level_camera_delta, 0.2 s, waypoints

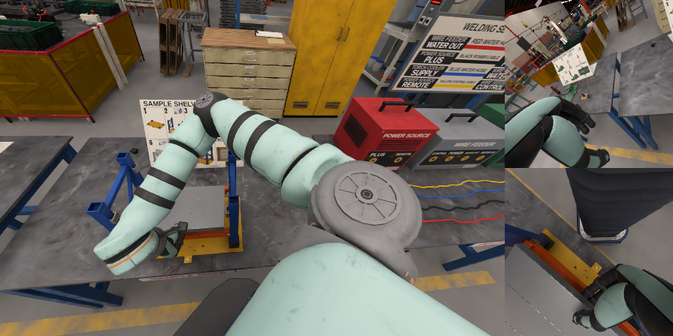R -166 513 217, 4 51 86, 5 86 -51, 10, tips 11 26 105, 18 51 106, 3 45 106. L -567 282 -128, 8 99 9, 73 0 -68, 34, tips 13 -16 104, 18 -62 105, 3 -63 105. Base. Head -49 45. Camera 1404, 5 74 67, 100 -7 0

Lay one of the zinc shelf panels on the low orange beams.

R500504496509500501501t500499500i500501500m500500499 L500500500500500500499t500500500m500500500 B500500500
